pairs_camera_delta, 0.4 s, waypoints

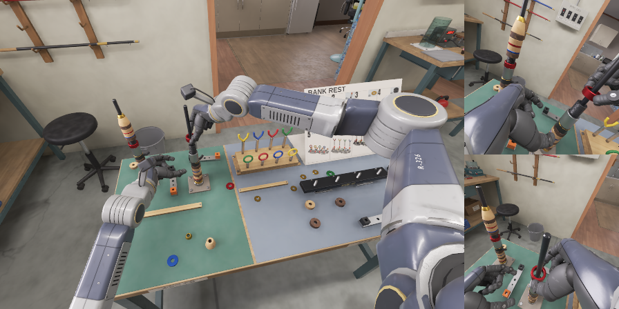R -122 -57 637, -45 72 53, -29 -68 67, 15, tips 15 26 124, 15 67 125, 7 44 68, -10 41 60, -21 41 54. L -178 34 675, 62 -8 78, 68 56 -48, 34, tips 15 -13 125, 15 -80 126, 6 -44 74, -10 -40 66, -21 -40 59. Base. Head -12 45. Camera 652, 0 -70 -71

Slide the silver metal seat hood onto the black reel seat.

R: position x=+0 y=+17 z=+17 rotation rx=+0.1 ry=+0.1 rz=+0.0 grip=-15 thumb thumb_x=+0 thumb_y=+5 thumb_z=-1 index index_x=+1 index_y=-5 index_z=-2 middle middle_x=+0 middle_y=+0 middle_z=+0 ring ring_x=+0 ring_y=+0 ring_z=+0 little little_x=+1 little_y=+0 little_z=+0 | L: position x=+12 y=+18 z=+5 rotation rx=+4.5 ry=-0.9 rz=-11.4 grip=-1 thumb thumb_x=+0 thumb_y=+0 thumb_z=+0 index index_x=+0 index_y=+0 index_z=+0 middle middle_x=+0 middle_y=+0 middle_z=+0 ring ring_x=+0 ring_y=+0 ring_z=-1 little little_x=+0 little_y=+1 little_z=+1 | base forward=+0 left=+0 turn_left=+0.0
